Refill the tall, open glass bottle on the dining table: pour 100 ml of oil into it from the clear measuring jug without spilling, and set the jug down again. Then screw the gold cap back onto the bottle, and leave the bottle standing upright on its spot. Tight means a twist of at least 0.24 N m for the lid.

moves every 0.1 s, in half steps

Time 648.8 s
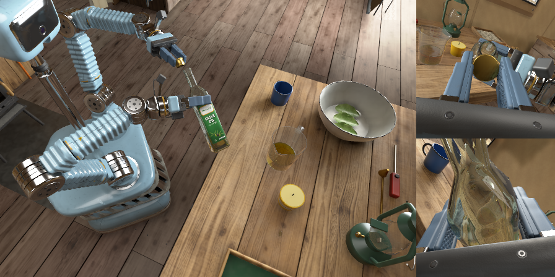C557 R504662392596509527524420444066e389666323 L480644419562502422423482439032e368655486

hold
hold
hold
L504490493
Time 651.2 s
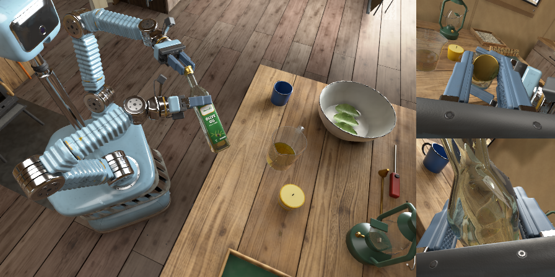C557 R505662392596509527524420445066e389666323 L488644408562502421423482439032e378654483

L499498496509512487500
L498498499511516480500
L498498499513518478500
L497498497513518478500
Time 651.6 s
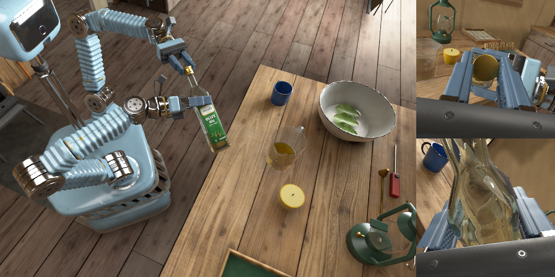C557 R505662392596510527524420444066e389666323 L488644408552501415415498448032e381654483

L497498497513516480500
L497498497509512485500
L498498499506508490500
hold
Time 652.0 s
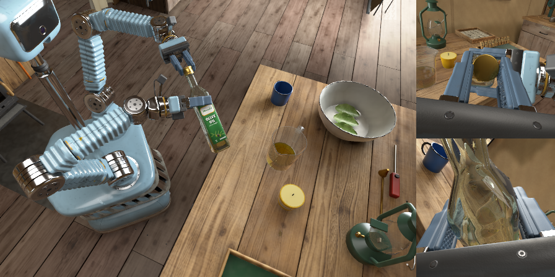C557 R505662392596509527524420444066e389666323 L488644408545502411411509455032e385654483

hold
L499498498500500500514
hold
hold
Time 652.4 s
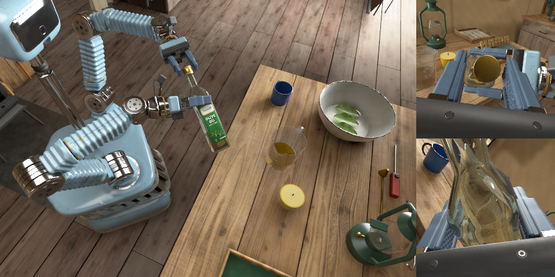C557 R505662392596509527524420445066e389666323 L488644408545502411411509455046e386654483

hold
hold
L496496501504500501500
L496496501512500505500
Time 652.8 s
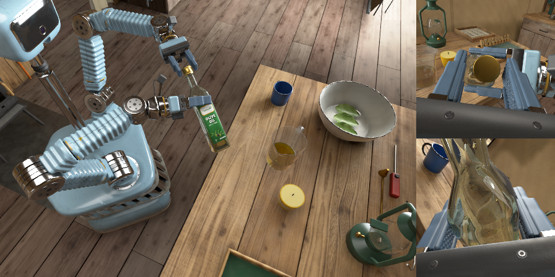C557 R505662392596509527524420445066e389666323 L488644408545504411411509455046e386654483

L496498501519498509500
L496498501526498512500
L498500499531496515500
L499502498536496518500
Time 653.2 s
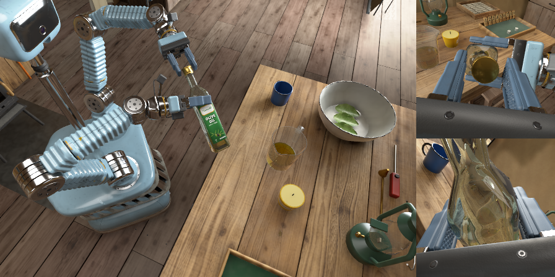C557 R504662392596509527524420445066e389666323 L487644408545526415411509456046e388654481

L499502498538496519500
L498502501538496519500
L498502501533494516500
L499502502528496513500
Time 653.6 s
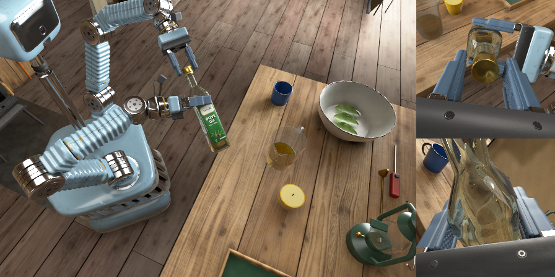C557 R505662392596509527524420445066e389666323 L488645408543552426411509455046e396654474

L498502501519498509500
L498500501512498505500
L496498501507500502500
hold
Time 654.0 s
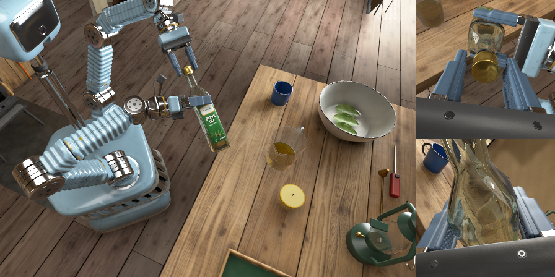C557 R505662392596509527524420445066e389666323 L488646408541560431411509455046e401655470

L498496501500500500500
hold
L496496501500500500460
L496498501500500500460
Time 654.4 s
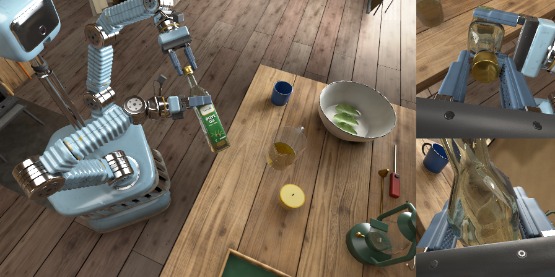C557 R505662392596509527524420445066e389666323 L488646408541560431411509455033e401655470

L496498501500500500461
hold
hold
hold
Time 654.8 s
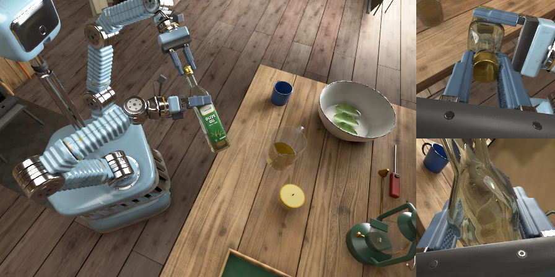C557 R505662392596509527524420445066e389666323 L488646408541560431411509455032e401655470

L496498501501502496500
L496498501510514483500
L498498501520530468500
L498498501530546449500
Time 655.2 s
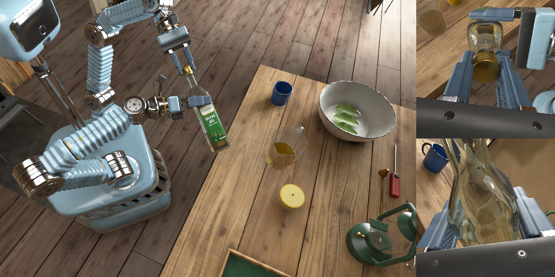C557 R505662392596509527523420445066e389666323 L488646408541560431409529471032e401655470

L498498501537556437500
L496498499541562429500
L498498499543564429500
L496498499543564429500
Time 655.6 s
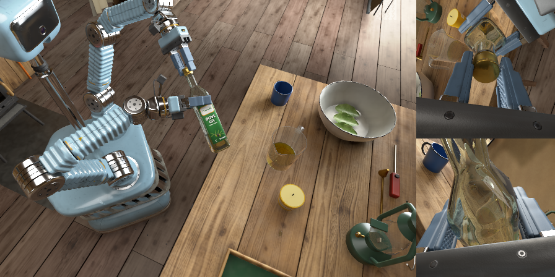C557 R504662392596509527523420445066e389666323 L488646408541560432435572524032e402656471

L496498501543564427500
L496498501541564429500
L498498501543564429500
L498498499543564429500
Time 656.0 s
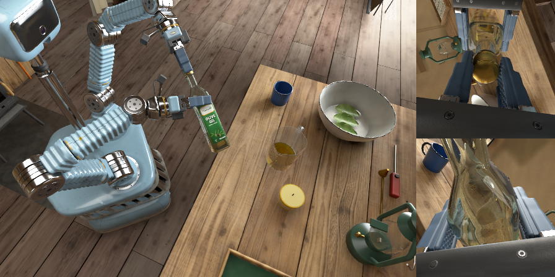C557 R505662392596509527523420445066e389666323 L488646408542560432498576565032e402656473

L496498499544564431500
L496498499543564429500
L496498499543566429500
L496498499543564429500
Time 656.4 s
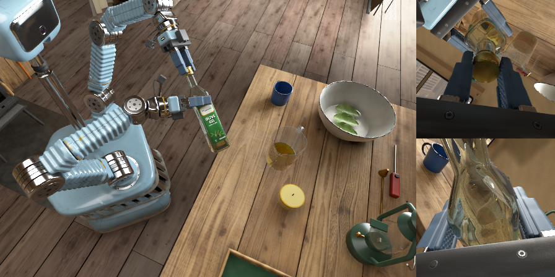C557 R504662392596509527524420444066e389666323 L488646407542560431562537569032e403657475

L496498499543564429500
L496498499543564429500
L498498501544564431500
L498498499544564431500
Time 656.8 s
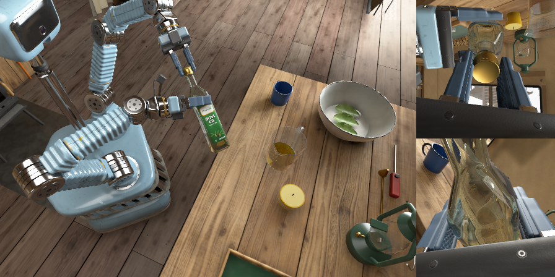C557 R504662392596509527524421444066e389666323 L488646407542560431591476534032e405657476

L496498499544564431500
L496498499543564429500
L496498499543564429500
L496498501539558436500
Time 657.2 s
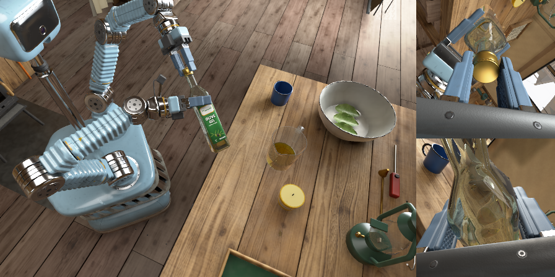C557 R504662392596509527524421444066e389666323 L488646407541559431569430481032e406658477

L496498501535550443500
L496500501529542453500
L496500499525536460500
L496498499521528470500
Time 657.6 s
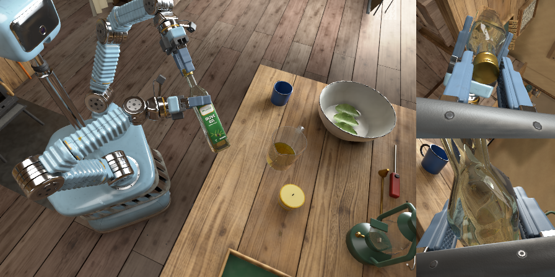C557 R504662392596508527522420444066e388666323 L488646407541559431535420452032e407659479

L496498499515522478500
L496498499509512487500
hold
hold
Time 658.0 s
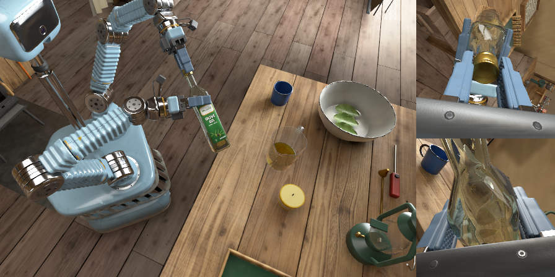C557 R504662392596507527522420444066e388666323 L488646407541560431527420446031e408659479

hold
L498498501501504498519
hold
hold
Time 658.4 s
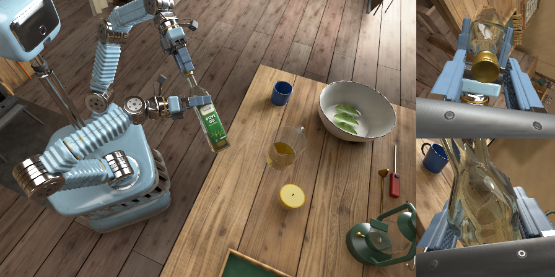C557 R505662392596509527524420444066e389666323 L488646407541560431525420446050e408659479

hold
L494496502
L490490509
L487480520
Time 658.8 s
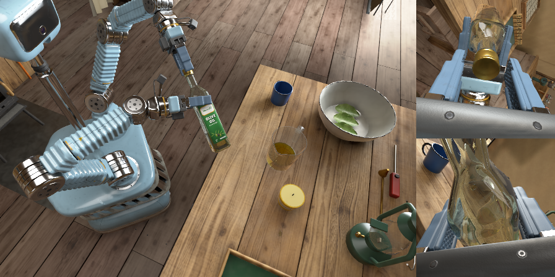C557 R505662392596509527524420445066e389666323 L487645408541560431525420445050e408659479

L480470532
L475464538
L473462540
R499496498 L475466540
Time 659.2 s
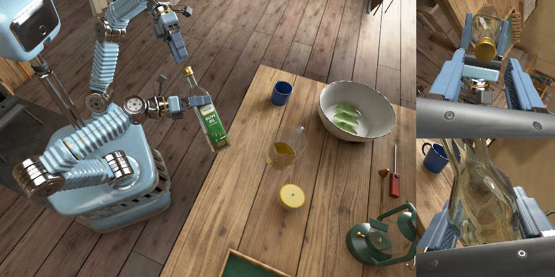C557 R505662392596509527524420445066e389666323 L482639416541560431525420445050e406659480

R508494492502504499500 L480472532
R518494481505506503500 L485478522
R533494467510510506500 L492488510
R546492453514514507500
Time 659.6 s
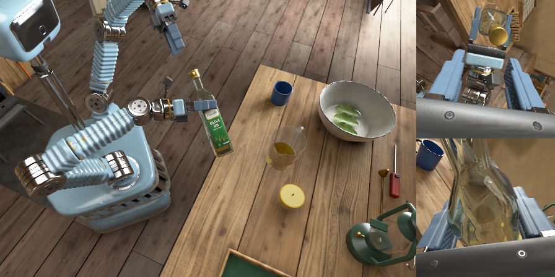C557 R510662386597511523523425438066e390665324 L480635420541560431525420445050e405659480

R557492442517518508500
R562492430519520509500
R565494423521522509500
R564494421522522507500 L496496501
